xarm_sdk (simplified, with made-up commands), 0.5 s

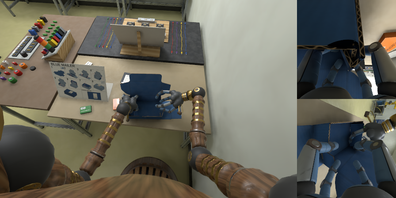R 591 7 115, -11 84 -53, 63 47 62, 71, tips 0 -45 179, 46 0 179, 0 46 179, -42 0 178. L 607 231 49, 62 5 -78, -62 64 -46, 47, tips 0 35 178, 40 -2 179, 0 -31 177, -36 1 178. Base. Camera 100 11 1019, 49 8 -87, 16 -99 0
right.set_servo_cartesian([590.7, 6.5, 114.5, 130.7, -35.2, 160.9])
right.set_gripper_position(310)
right.move_thumb(0.0, -45.3, 178.7)
right.move_index(45.6, 0.2, 179.1)
right.move_middle(0.1, 45.6, 178.6)
right.move_ring(-41.6, 0.0, 177.5)
left.set_servo_cartesian([607.4, 231.1, 49.1, -149.6, 25.4, -121.5])
left.set_gripper_position(203)
left.move_thumb(0.0, 35.1, 177.8)
left.move_index(40.0, -1.6, 178.7)
left.move_middle(-0.1, -31.2, 177.2)
left.move_ring(-35.5, 0.7, 178.5)
base.move(0.0, 0.0, 0.0)

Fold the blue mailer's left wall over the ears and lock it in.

right.set_servo_cartesian([587.7, 8.5, 107.7, 130.5, -35.4, 160.9])
right.set_gripper_position(343)
right.move_thumb(0.0, -52.8, 180.6)
right.move_index(46.1, 0.2, 178.7)
right.move_middle(0.1, 45.6, 178.4)
right.move_ring(-57.8, -0.1, 181.1)
left.set_servo_cartesian([607.6, 230.9, 49.2, -149.7, 25.4, -121.7])
left.move_thumb(0.0, 34.3, 178.4)
left.move_index(37.0, -0.6, 177.7)
left.move_middle(-0.1, -32.8, 178.2)
left.move_ring(-34.3, -0.5, 178.2)
base.move(0.0, 0.2, 0.0)
